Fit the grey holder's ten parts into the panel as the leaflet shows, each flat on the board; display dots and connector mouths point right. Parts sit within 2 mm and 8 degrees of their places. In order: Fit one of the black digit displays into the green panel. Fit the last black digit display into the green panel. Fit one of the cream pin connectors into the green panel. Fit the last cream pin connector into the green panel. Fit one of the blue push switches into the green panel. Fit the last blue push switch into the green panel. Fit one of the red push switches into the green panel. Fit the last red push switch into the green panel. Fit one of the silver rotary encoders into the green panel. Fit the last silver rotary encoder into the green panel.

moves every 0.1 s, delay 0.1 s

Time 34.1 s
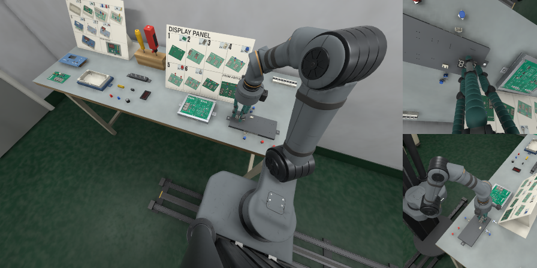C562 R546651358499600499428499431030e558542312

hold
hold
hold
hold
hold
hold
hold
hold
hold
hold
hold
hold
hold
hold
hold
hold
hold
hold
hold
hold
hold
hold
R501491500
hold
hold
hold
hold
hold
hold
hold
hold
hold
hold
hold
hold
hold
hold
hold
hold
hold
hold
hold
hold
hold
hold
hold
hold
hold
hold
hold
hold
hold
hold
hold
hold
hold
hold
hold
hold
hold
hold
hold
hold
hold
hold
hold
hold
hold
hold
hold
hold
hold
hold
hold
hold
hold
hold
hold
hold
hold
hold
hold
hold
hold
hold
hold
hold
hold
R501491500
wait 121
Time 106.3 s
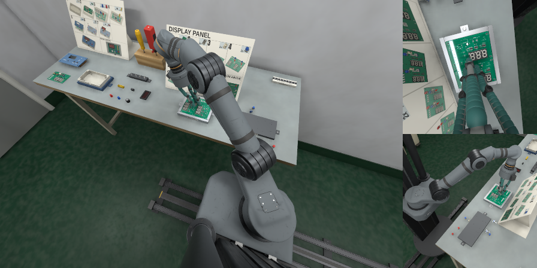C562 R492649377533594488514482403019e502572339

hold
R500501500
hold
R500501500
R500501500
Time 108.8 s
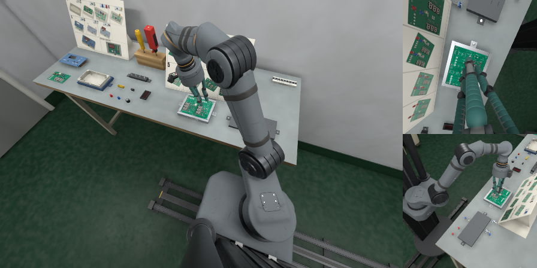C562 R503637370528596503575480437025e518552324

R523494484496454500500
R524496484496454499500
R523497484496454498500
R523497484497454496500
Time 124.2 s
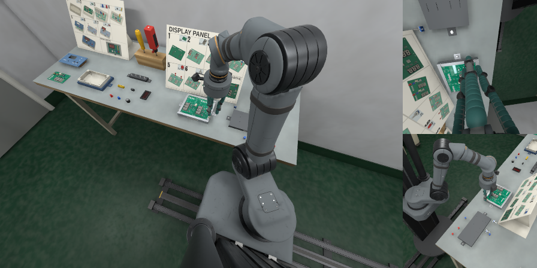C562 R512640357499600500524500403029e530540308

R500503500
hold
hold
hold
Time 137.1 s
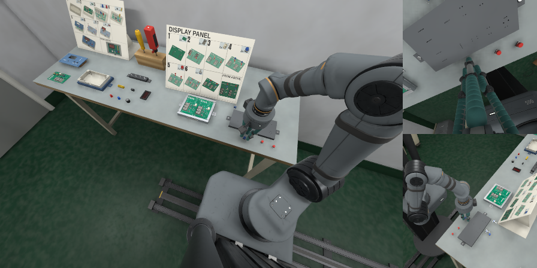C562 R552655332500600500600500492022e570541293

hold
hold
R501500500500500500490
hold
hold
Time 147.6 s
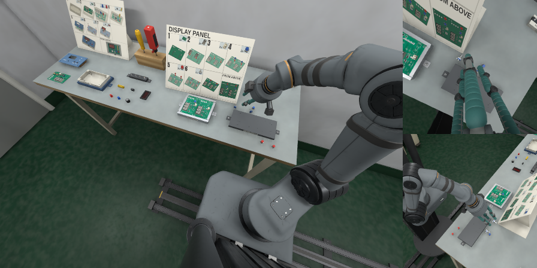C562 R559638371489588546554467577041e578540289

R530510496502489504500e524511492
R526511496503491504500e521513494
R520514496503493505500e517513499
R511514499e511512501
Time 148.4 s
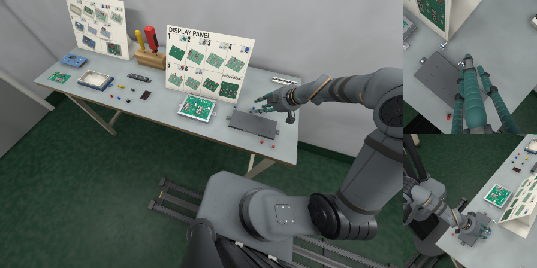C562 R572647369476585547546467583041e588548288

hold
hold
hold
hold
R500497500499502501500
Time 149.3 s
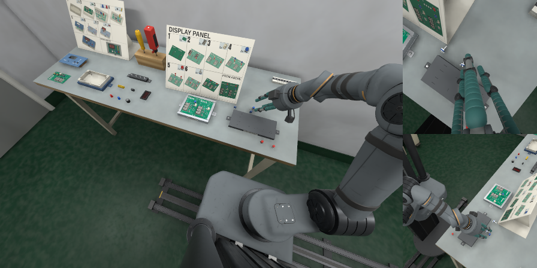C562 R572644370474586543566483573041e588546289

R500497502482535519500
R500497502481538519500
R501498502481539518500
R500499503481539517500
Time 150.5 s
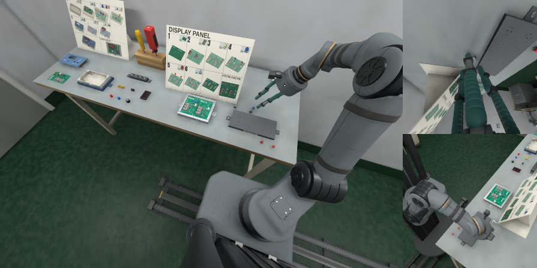C562 R572642372463592513536528411041e588548311

R500501502477540507500
R500501503477539505500
R500501503476539504500
R500501502475540503500
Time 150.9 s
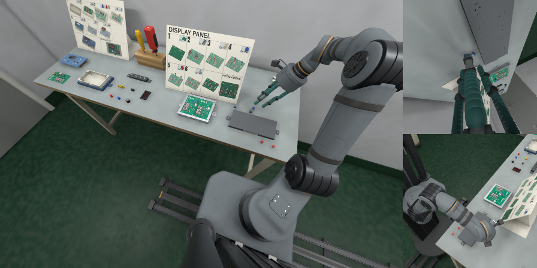C562 R572642373460592503477493403041e587551319

R501501502475540502500
R500502502475539501500
R500503503475539500500
R500503503475538499500e502514517
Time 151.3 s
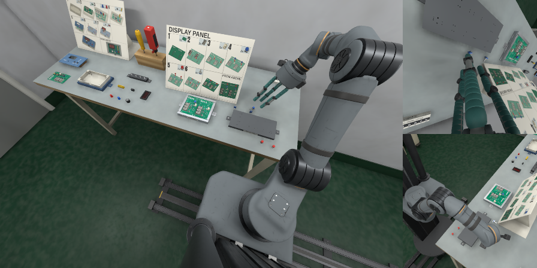C562 R573643374457590493428461442041e587555327

R500503502474538498500
R500504502473538496500
R500505503474537495500
R500506502475535495500
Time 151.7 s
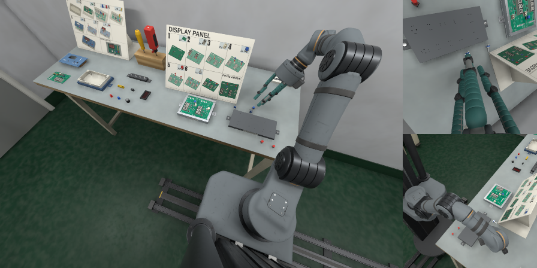C562 R573644375454587483411455508041e588562335

R500507501478531495500
R500509502485521496500
R500510501492511498500
R500508500496505499500
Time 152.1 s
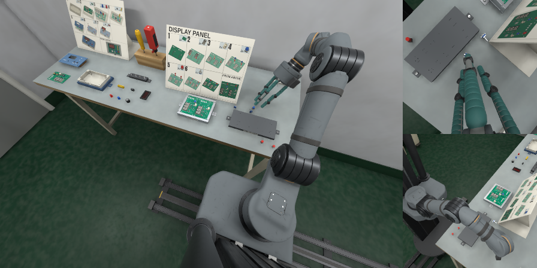C562 R573648376452585477418467547041e588567340

R500505500
hold
hold
hold
hold
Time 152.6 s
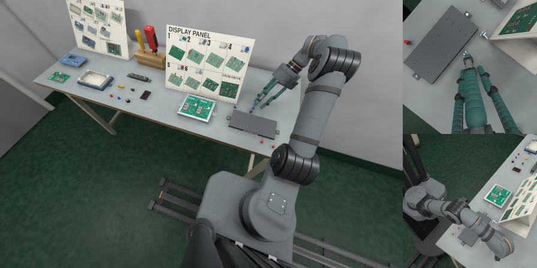C562 R573649376452585477419468549041e588568340

hold
R500499499504495499485
R499498498508490497500
R497495497514481494500
R496493496518473491500
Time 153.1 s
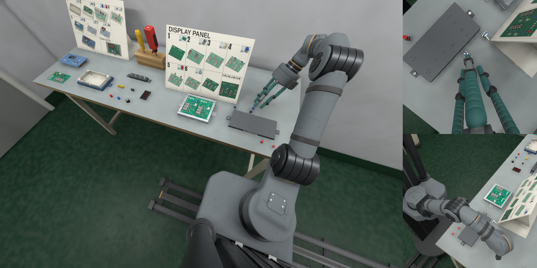C562 R572648375457588479413467537029e584562337

R496493495519468490500
R496495495517467489500e480475473
R497496495515467487500
R496497494513467487500
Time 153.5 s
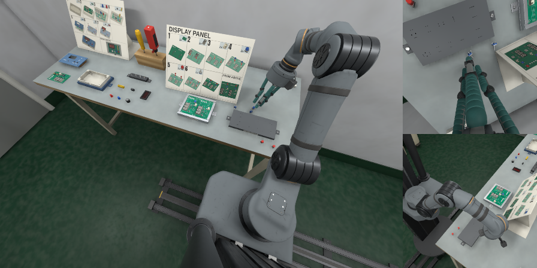C562 R570646373480597490404479483026e575551325

R495498495510471488500
R497498497507477490500
R499499498503486494500
R499500499501493497500
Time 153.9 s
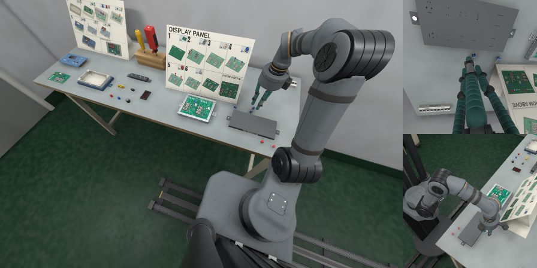C562 R569645371499600500417499445026e569546318

hold
hold
hold
hold
hold
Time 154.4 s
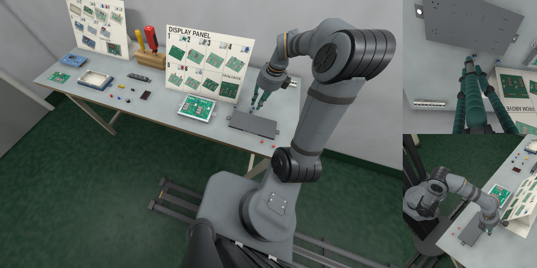C562 R569645371500600500419500442026e568546318

R500503501
R500506503
R500511503500499500500
R500515503
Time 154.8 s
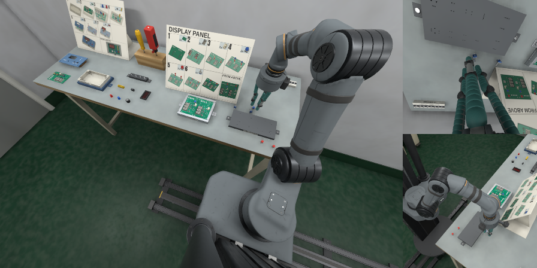C562 R569648372500600500419500442026e568547320

R500515501500499500500
R500511501
R500507500
hold
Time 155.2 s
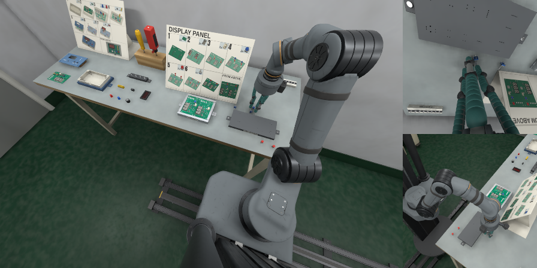C562 R569653373500600500419500441026e568548322

hold
R501500500
R501500500500500500485
R500500500
hold
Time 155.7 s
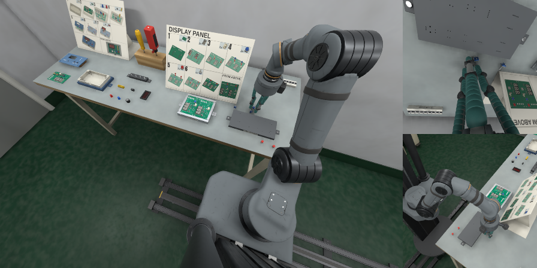C562 R569653373500600500419500441023e569548322

hold
hold
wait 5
R500499500
R500497500
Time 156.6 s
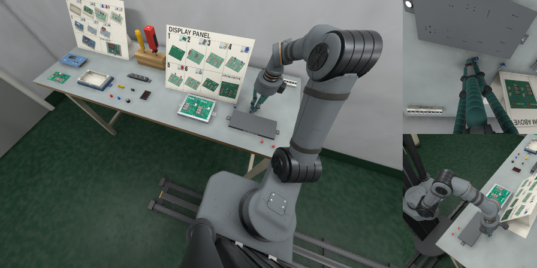C562 R569653373500600500419500441014e569548322

R500493500
R499489500501500500500
R495483499506497499500
R490477499512492497500
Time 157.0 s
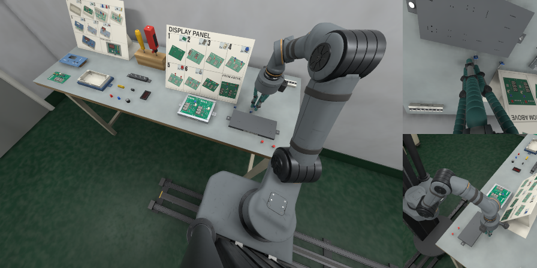C562 R569650372500600502420501440014e568546318

R484475498520483495500
R478478499525474492500
R473482499524468489500
R467486500519463487500
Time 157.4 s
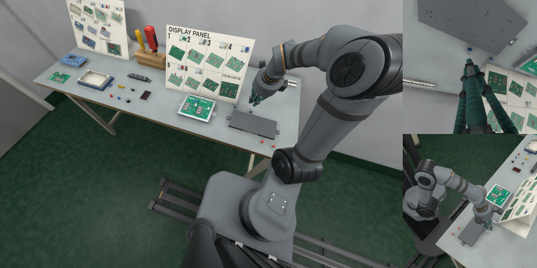C562 R561640372505594535443531424014e566538296

R462490501511460485500
R461493502504460484500
R461495504501459483500
R461498504501459483500
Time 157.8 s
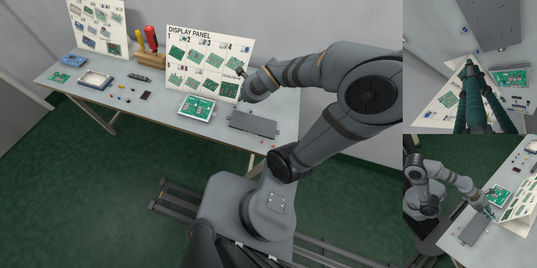C562 R545635373499587549504549413014e563538292

R460500503502458482500
R461502503501459482500
R466504504495464485500
R470505504490469487500
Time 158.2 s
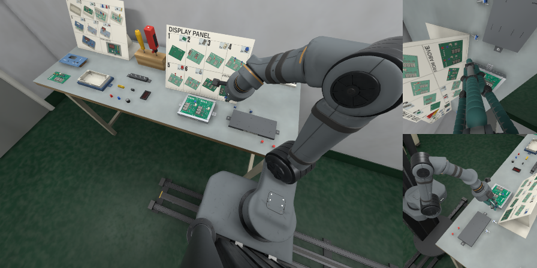C562 R528635375493588547566539435014e557539299

R472507504486470488500
R473509505481471488500
R474512506478473489500
R477516505480480492500
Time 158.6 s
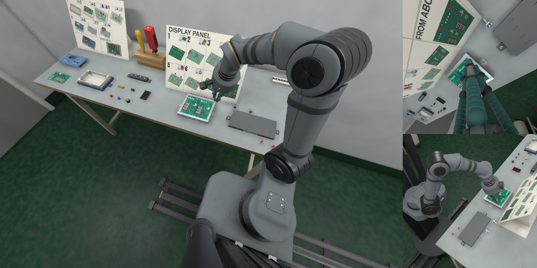C562 R515638377495598519593512465014e544546318

R483517503485488494500
R492514501492494497500
R498510501
R500505501
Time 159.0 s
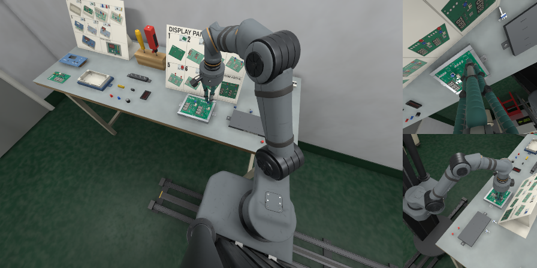C562 R509645378500600499598500479014e536553328

R500502500
R500501500
hold
hold
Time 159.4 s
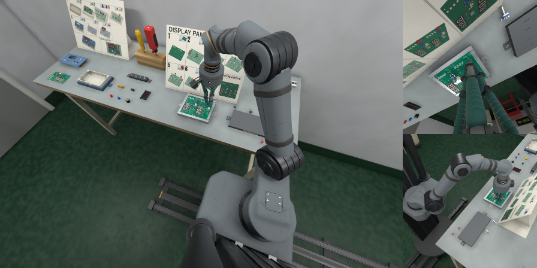C562 R509646378500600500598500479014e536553329

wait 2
R500502500500501500500
R500504500500502500500
R500505500500502500500
R500504500
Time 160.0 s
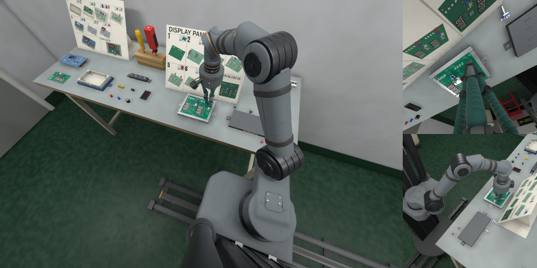C562 R509647378500600500597500477014e536554329

R500504500
R500503500
R500502500
R500502500
hold
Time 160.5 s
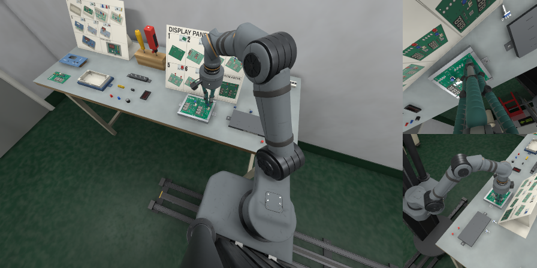C562 R509648378500600500597500477014e536554329

hold
R499502500500499500500
R499502500500498500500
R499502499500500500500
R500502499500503500500
hold
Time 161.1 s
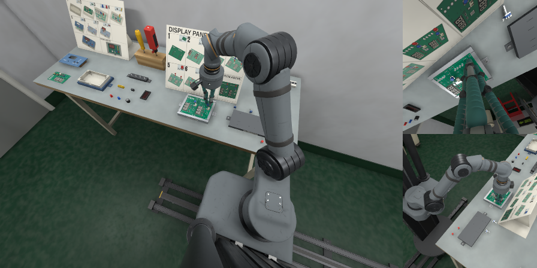C562 R509648378500600500597500477014e536554329

R500502500
R500502501500498499500
R499502501500497499500
R498502500500499500500
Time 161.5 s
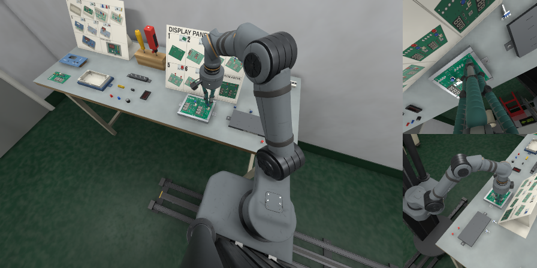C562 R509649378500600500597500477014e535554329

R499501499500501500500
R500500498500503500500
R501500499
R501500500500499500500
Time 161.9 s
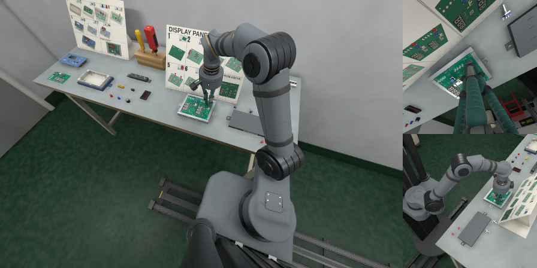C562 R509649378500600501597500475014e535554329

R501500501499497500500
R500500501
R500500500500501500500
hold
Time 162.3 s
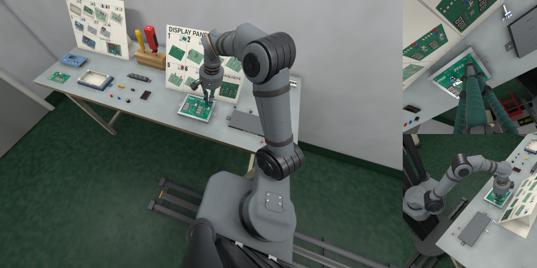C562 R509649378500600500597500477014e535554329

hold
R500501500
hold
R500502500
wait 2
R500502500500500500510
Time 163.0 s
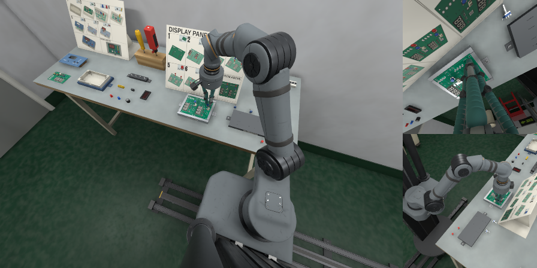C562 R509649378500600500597500476014e535554329

R500502500500500500506
hold
hold
R500500500
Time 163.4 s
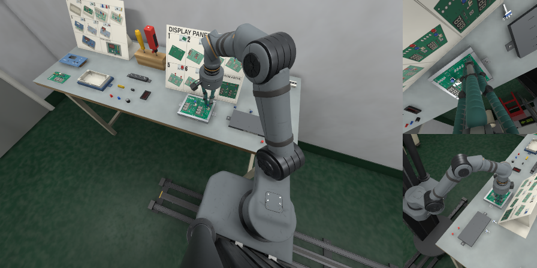C562 R509650378500600500597500476020e535554329

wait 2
R500499500
R500497500
R500494500
R500492500
R501490499
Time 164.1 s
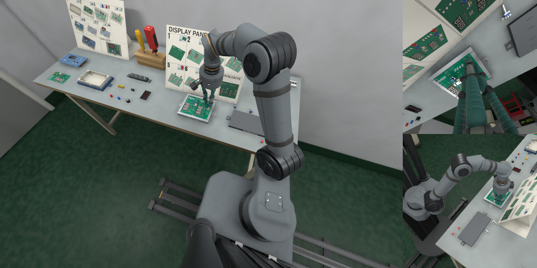C562 R509648378500600500597500476020e536554329

R502488498
R509484492501501498500
R519480483502502495520
R530480471503504492500
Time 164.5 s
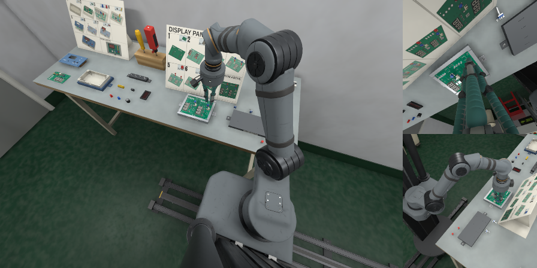C562 R512642375502600501597498475020e539549323

R539483462505506489500
R545488458505507487500
R547493456505507487500
R548498455506507487500e526490463
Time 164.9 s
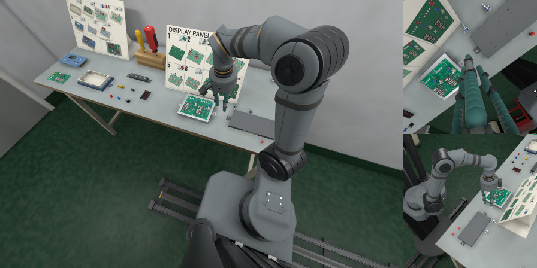C562 R529635359518598509593486466040e548540305

R549501455506508487500
R548505455506507487500
R546509456506507488500
R544514459506506489500
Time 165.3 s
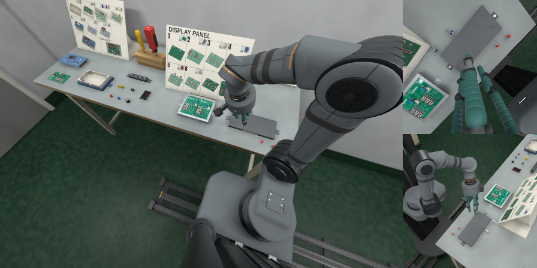C562 R550636339537591517585474455040e560538290

R541519463505505490500
R530521472503504493500
R519521481501503496500
R511518489e495506501
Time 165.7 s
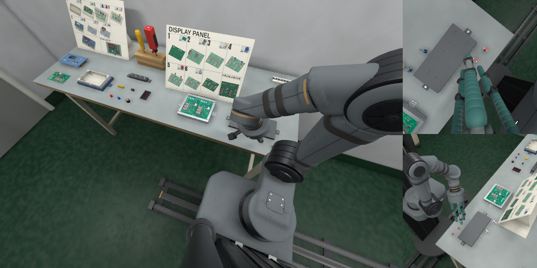C562 R565644325549585522579468447040e562538288

R504513495
R501508498
R499504500
R500502500
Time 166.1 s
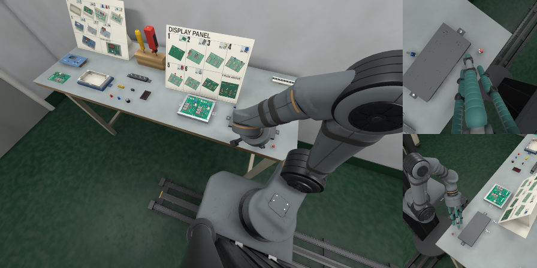C562 R567649324550584521578467447040e560539289

hold
hold
hold
hold
R500495500500499500500
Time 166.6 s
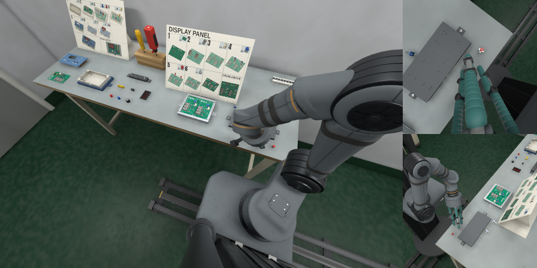C562 R567649323549585520578467447040e560539289

R501491500499496501500
R502488499496487503500e528497477
R503487498494476505500e540497464
R504489497494466507500e544496455
